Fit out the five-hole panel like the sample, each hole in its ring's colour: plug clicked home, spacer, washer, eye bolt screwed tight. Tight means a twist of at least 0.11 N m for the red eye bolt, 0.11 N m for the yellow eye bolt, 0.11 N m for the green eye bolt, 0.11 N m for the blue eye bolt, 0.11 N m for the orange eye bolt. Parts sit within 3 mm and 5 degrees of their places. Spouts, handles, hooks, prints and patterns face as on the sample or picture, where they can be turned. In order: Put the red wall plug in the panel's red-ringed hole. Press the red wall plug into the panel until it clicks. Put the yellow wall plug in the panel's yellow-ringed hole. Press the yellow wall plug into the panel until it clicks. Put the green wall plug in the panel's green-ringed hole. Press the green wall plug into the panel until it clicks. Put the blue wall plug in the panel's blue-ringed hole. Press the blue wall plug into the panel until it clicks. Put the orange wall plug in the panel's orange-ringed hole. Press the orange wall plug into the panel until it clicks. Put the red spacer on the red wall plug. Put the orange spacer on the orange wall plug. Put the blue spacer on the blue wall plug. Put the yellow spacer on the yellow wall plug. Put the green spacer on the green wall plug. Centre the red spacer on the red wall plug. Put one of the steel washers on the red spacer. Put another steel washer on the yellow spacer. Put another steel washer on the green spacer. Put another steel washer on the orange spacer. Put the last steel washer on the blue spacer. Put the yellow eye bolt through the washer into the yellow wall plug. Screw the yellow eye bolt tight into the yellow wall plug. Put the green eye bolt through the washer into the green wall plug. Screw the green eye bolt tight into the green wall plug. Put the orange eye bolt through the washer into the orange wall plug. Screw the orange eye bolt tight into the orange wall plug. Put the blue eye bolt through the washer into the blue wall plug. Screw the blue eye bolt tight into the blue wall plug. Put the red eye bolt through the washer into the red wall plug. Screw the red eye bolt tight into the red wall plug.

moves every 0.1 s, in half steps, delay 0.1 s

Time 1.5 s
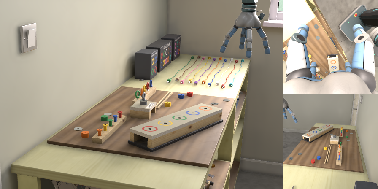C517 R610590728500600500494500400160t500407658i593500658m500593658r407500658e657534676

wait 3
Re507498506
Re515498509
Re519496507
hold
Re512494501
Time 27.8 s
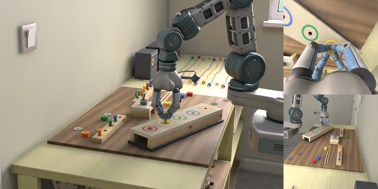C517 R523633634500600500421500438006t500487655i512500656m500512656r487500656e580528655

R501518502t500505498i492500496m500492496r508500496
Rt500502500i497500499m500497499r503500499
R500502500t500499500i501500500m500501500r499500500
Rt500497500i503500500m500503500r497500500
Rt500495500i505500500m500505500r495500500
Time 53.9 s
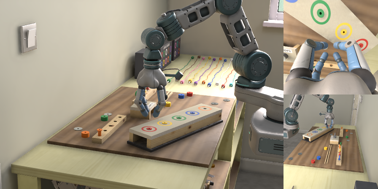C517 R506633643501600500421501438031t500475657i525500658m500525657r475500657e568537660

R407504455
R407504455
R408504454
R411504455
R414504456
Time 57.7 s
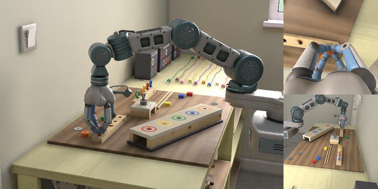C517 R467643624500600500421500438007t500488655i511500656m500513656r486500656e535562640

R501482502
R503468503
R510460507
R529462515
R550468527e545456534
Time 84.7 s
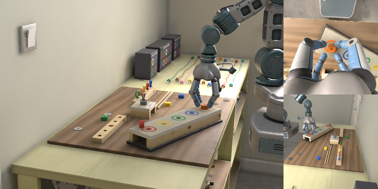C517 R563631681499600500414499449043t500469658i530500657m500531658r469500657e624526680

R484488580
R482502594e474508521
R482512599
R483516601
R479518602
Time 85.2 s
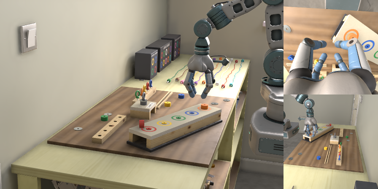C517 R559630704499600499414499449043t500469658i530500657m500531658r469500657e617528686

R479518602
R482516603
R481516601
R478518600502500499500
R478518600
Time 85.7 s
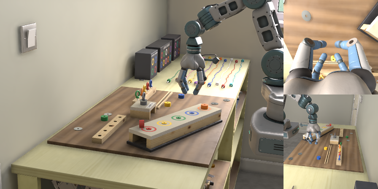C517 R554635732500600499414499449043t500469658i530500657m500531658r469500657e605535699

R478518600
R481516597
R482514590
R485510567
R488506541
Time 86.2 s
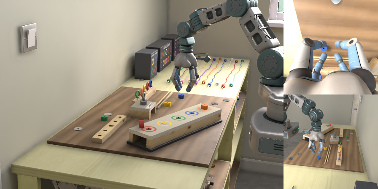C517 R550639758500600499414500449043t500469658i530500657m500531658r469500657e596545713

R493502519
hold
hold
hold
hold
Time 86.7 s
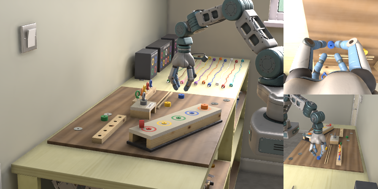C517 R549640761500600500414500449043t500469658i530500657m500531658r469500657e595546714

R500512500e503508503
R502524499
R502536499
R497540499
R499532498
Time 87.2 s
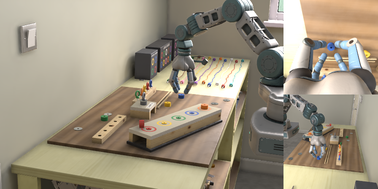C517 R549646761500600500414500449043t500469658i530500657m500531658r469500657e594549716

R500520500
hold
R500502500
hold
Rt500505500i495500500m500495500r505500500
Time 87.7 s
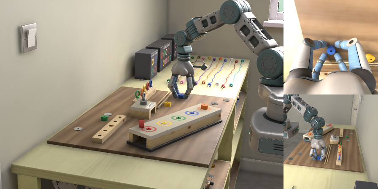C517 R549650761500600500414500449043t500469658i530500657m500531658r469500657e594550716

hold
Rt500506500i495500500m500495500
Rt500506500i495500500m500495500r505500500
Rt500506500i495500500m500495500r505500500
Rt500506500i495500500m500495500r505500500
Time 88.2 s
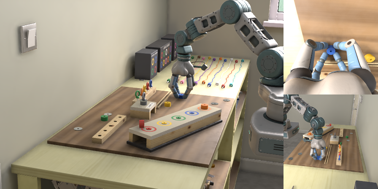C517 R549650761500600500414500449027t500478658i523500658m500524658r476500657e594550716

Rt500506500i495500500m500495500r505500500
Rt500501500i497500500m500499500r502500500
Rt500504497i495500497m500494497r505500497
Rt500507495i490500494m500488494r510500494
Rt500510495i486500493m500485493r514500493
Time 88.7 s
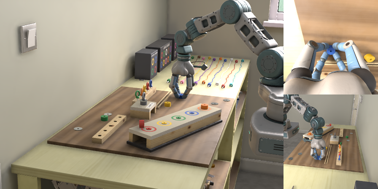C517 R549650761500600500414500449023t500481657i520500657m500522658r479500657e594550716

hold
hold
hold
R499492498
R499484494
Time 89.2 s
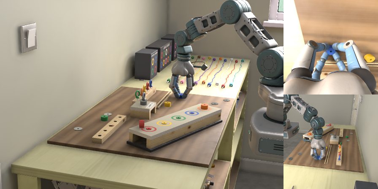C517 R549649761500600500414500449022t500481657i520500657m500522657r479500657e594550716

R501476473
R502470451
R502470424
R502474404
R502478395
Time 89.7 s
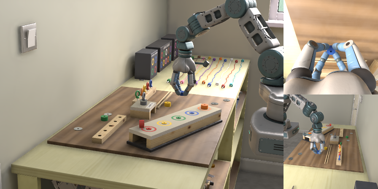C517 R549642746499600500414500449022t500481657i520500657m500522657r479500657e598541706

R503480393
R502480391
R502480391
R502480391e527480454
R503480393e527482459
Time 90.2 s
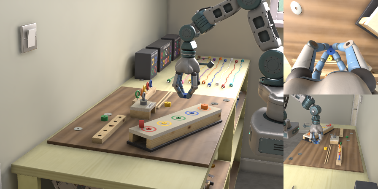C517 R549637716499600501414500449022t500481657i520500657m500522657r479500657e605532691

R503480393e524482460
R501480392e521486464
R502482391
R502484391
R502488391
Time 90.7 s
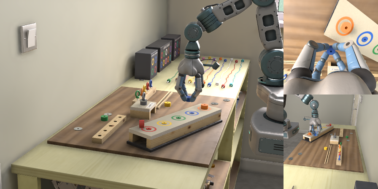C517 R550632687499600501414500449022t500481657i520500657m500522657r479500657e611528681

R501494394499500498500
R503502406
R502510422
R500518452
R501524478t500508497m500485493r512501495
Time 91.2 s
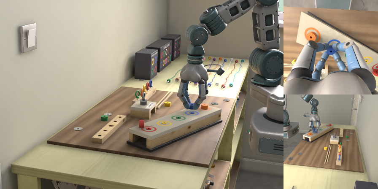C517 R550633665500600501414501449022t500481657i520500657m500522657r479500657e609527677

R501518493
R499510498
R500504500
hold
hold
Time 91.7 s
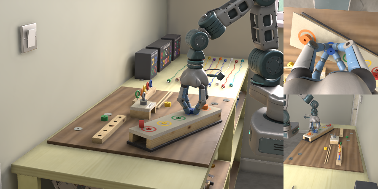C517 R550636664500600500414500449021t500481657i520500657m500521657r479500657e607528676

hold
R499500503
hold
Rt500506497i490500496m500489495r509500496
Rt500502499i497500499m500496499r503500499
Rt500499500i501500500m500501500r499500500
Rt500497500i503500500m500503500r497500500
R498502501t500495500i505500500m500505500r495500500
Rt500489500i510500500m500510500r489500500
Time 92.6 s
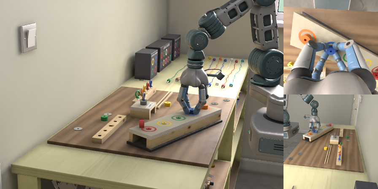C517 R550636664500600500414500449027t500478657i523500657m500524657r476500657e607528676

R500500500i508500500m500509500r493500500
Rm500509500
Rt500498500m500503500
Rm500499500
Rt500501500
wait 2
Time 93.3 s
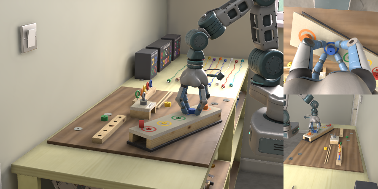C517 R550636664500600500414500449043t500469658i531500657m500531657r470500657e607528676

R501492502m500499500
R499482507t500504500i496500500m500495500r504500500
R494474525500500504500t500504498i495500498m500495498r505500498
R490474544500500509500t500503500i496500500m500496500r504500500
R484484571500500513500t500503499i496500499m500496499r504500499
R481498592499500516500t500500501i500500501m500500501r500500501
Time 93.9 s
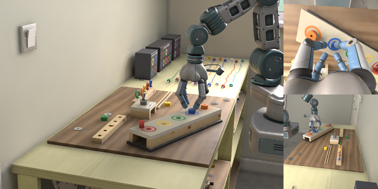C517 R549631671496600500414496449035t500473657i527500657m500527657r474500656e613527679

R479510602499500518500t500502499i496500499m500496499r503500499
R478516605500500520500t500499500i501500500m500501500r499500500
R477518603500500520500t500500501i501500501m500501501r499500501
R478518605498500521500t500499501i502500501m500502501
R478518605498500521500
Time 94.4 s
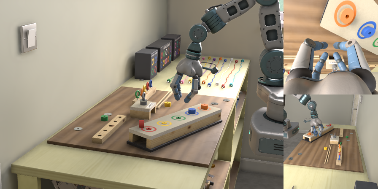C517 R543634699479598499416482449033t500474657i526500657m500526657r474500657e613529686

R478516605500500520500e491522548
R477516599499500518500
R480516591499502518500
R485512568500502513500
R491508544500500509500
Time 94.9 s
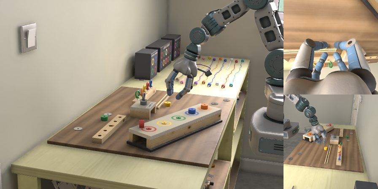C517 R537638725464593498420468450034t500474658i526500657m500526657r473500658e610534699

R494502520
hold
R500500500
hold
R499502498
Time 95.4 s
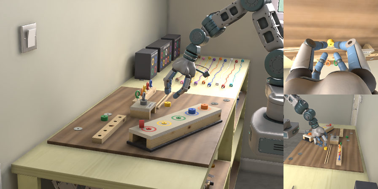C517 R536639729461592498421465449034t500474658i526500657m500526657r473500658e610535700

R487504495
R473506490
R462510489
R457516489
R470520492
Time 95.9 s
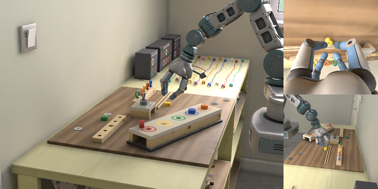C517 R530641727461592498421466450034t500474658i526500657m500526657r473500658e603537701

R489520494
R503514497502500499500
R509508496502500495500
R512504492501500493500
R512504492499500494500
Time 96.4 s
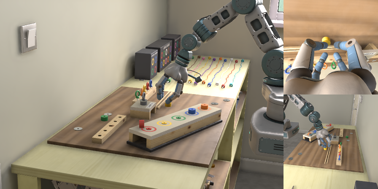C517 R528644726463593499420468449032t500475657i526500657m500526657r473500658e601538700

R509502496t500498501
Rt500497501
hold
hold
R503496501501500497500t500497501
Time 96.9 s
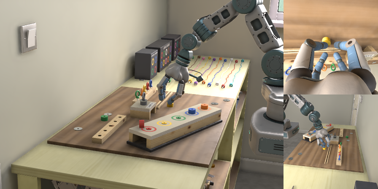C517 R530644725465594498419469449033t500475657i526500657m500526657r473500658e601537700

R503490501499500494500t500492501i504500500m500504500r496500500
R503486503500500485500t500494501
R509484505502500475500t500497500
R511486506504500465500t500501500
R513490509504500461500
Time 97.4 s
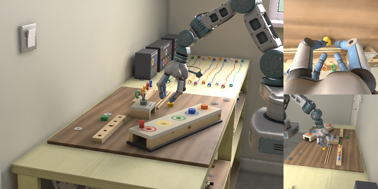C517 R532641726479598499416481449043t500468658i530500657m500530657r470500658e597537699

R510494507503500468500
R506498504501500478500
R505498502
hold
hold
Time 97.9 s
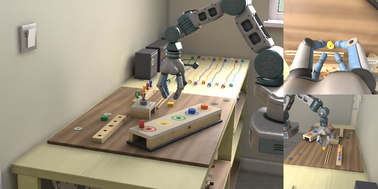C517 R535640727500600500414500449042t500470658i530500657m500530657r469500658e590539698

hold
R498512501
R498524501
R498536501
R500540500
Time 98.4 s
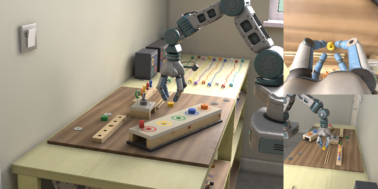C517 R534645728500600500414500449042t500470658i530500657m500530657r469500658e588541699

R500532500
R500520500
R500508500
hold
hold
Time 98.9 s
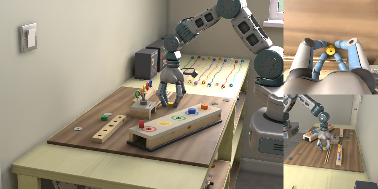C517 R534650728500600500414500449042t500470658i530500657m500530657r469500658e586542700

Rt500506500i495500500m500495500r506500500
hold
Rt500506500i495500500m500495500
Rt500506500i495500500m500495500r506500500
Rt500506500i495500500m500495500r506500500
Rt500506500i495500500m500495500
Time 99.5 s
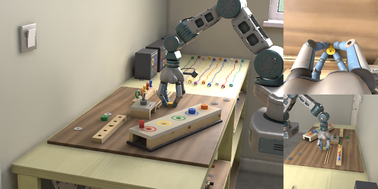C517 R534650728500600500414500449026t500478658i524500658m500524658r477500658e586542700

Rt500507500i495500500m500495500r506500500
Rt500502499i499500499m500499499r502500499
Rt500505497i494500497m500493497r507500497
Rt500508495i489500495m500488494r512500494
Rt500511494i486500493m500484492r515500492
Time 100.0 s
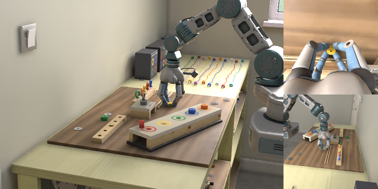C517 R534650728500600500414500449022t500481658i521500657m500522658r480500658e586542700

Rt500510495m500485493
Rr514500493
Rt500509496
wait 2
R500492500
R499484494
R498476477
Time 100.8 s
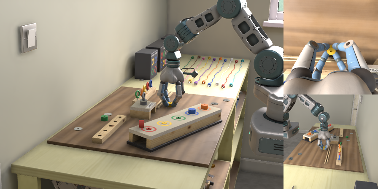C517 R534649727500600500414500449021t500482657i520500657m500522657r480500657e587542700

R494470454
R491470427e513482465
R490472408e512482459
R491476399499500498500
R487478396
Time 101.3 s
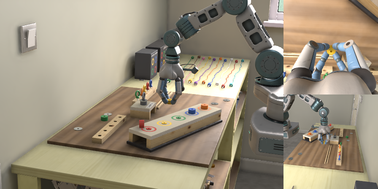C517 R532641710500600500414500449021t500482657i520500657m500522657r480500657e590536690

R486478394
R489478395
R489478395
R489478395
R489480395
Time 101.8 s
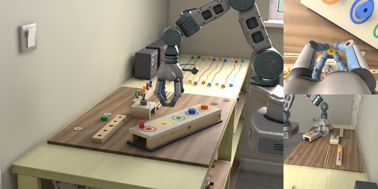C517 R529635682500600500414500449021t500482657i520500657m500522657r480500657e590532678

R489482395
R487484396
R486488394
R488492393
R489496395e475510461
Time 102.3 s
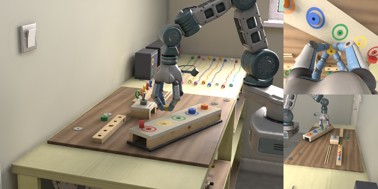C517 R525631653500600500414500449021t500482657i520500657m500522657r480500657e586531668

R489504410
R493512428
R495520456i487501494m500485493r514501493
R497524479i487501494r514501493
R500518496i487501494r514501493
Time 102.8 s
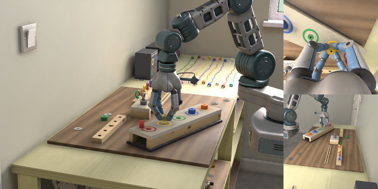C517 R523634634500600500414501449021t500482657i520500657m500522657r480500657e580534660

R500510500i487501494r514501493
Ri487501494r514501493
Ri487501494r513501493
Rt500509496i487501494r513501493
Ri487501494r513501494
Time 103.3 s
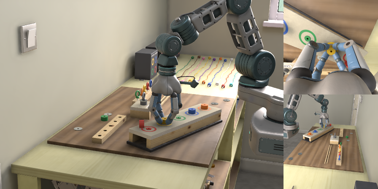C517 R523635634500600500414500449021t500481657i520500657m500521657r480500657e579534660

Ri487501494r513501494
R498504501i487501494r513501494
R496504502i487502494r513502494
R496504500i487502494r513502494
Rt500507497i490501496m500489495r510501496
R498502501t500502499i497500498m500496498r504500498
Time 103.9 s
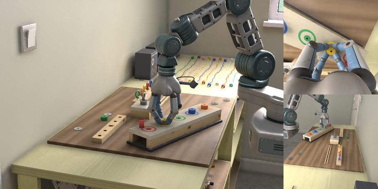C517 R523636633500600500414500449021t500481657i521500657m500522657r480500657e579534660

Rt500499500i501500500m500501500r499500500
Rt500497500i503500500m500503500r497500500
Rt500495500i505500500m500505500r495500500
Rt500487500i511500500m500510500r489500500
Rt500486500i508500500m500512500r488500500
Rt500487500i505500500m500511500r488500500
Rm500508500r492500500
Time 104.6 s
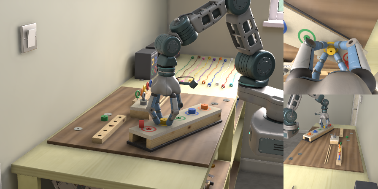C517 R522636633500600500414500449044t500469657i530500657m500532657r470500657e579534660

Rt500499500m500501500r498500500
Rt500503499i496500499m500495499r505500499
Rt500508498i491500497m500488497r512500497
Rt500510497i487500495m500485495r515500495
Rm500488496r512500496
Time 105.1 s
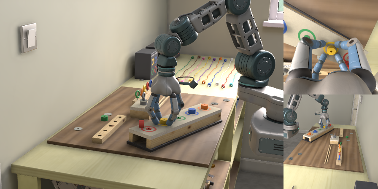C517 R522636634500600500414500449041t500469656i526500656m500529656r472500656e579534660

Rt500505499i493500498m500492498r508500498
Rt500495502i506500503m500507503r493500503
Rt500494503i511500504m500509504r491500504
Ri512500504m500510504r489500504
Ri507500502m500505502r494500502
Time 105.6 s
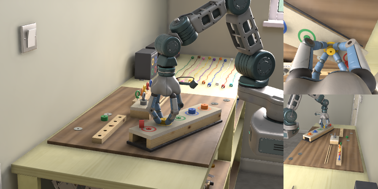C517 R522636634500600500414500449040t500470657i528500657m500529657r471500657e579534660

R500496500m500501501
R498490501i502500501r499500501
R494480505i501500500
R482472513i499500500r501500500
R464476528i499500500
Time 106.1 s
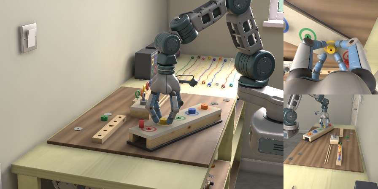C517 R521633635500600500414500449042t500469657i531500658m500531657r469500658e579534661

R445486543
R430500554
R422510560
R418516562
R418518562
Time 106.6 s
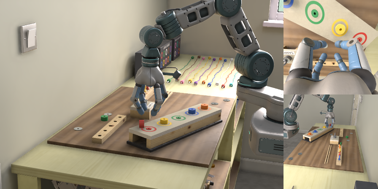C517 R505632648501600500414501449042t500469657i530500658m500530657r469500658e567539664

R421520563
R420518561
R418518562e438552518
R418520562e438558518
R422520560e439560515
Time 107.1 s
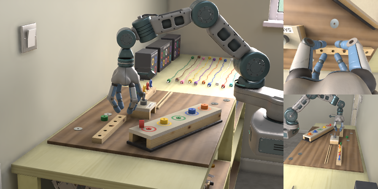C517 R483636665501600500414501449042t500469657i530500658m500530657r469500658e549552668

R425518557
R438514546
R456510534
R475504518
hold
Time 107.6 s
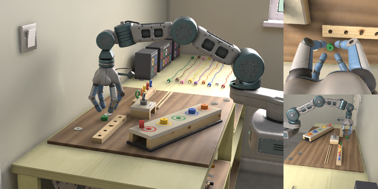C517 R467640678501600500414500449042t500469657i530500658m500530657r469500658e537565670

R497500499
hold
hold
R500510500
R500524500
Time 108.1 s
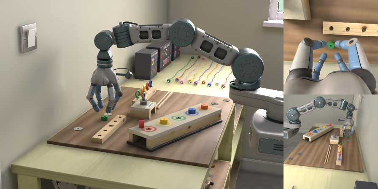C517 R466641678500600500414500449042t500469657i530500658m500530657r469500658e537565670

R500536500
R500538500
R499530498
R499520498
R500510500
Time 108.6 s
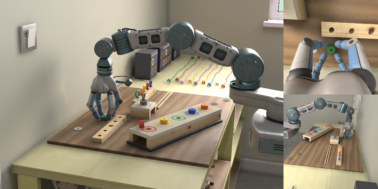C517 R466649678500600500414500449042t500469657i530500658m500530657r469500658e536568670

hold
hold
Rt500504501i495500500m500495500r505500500
hold
Rt500505500i494500500m500495500r505500500
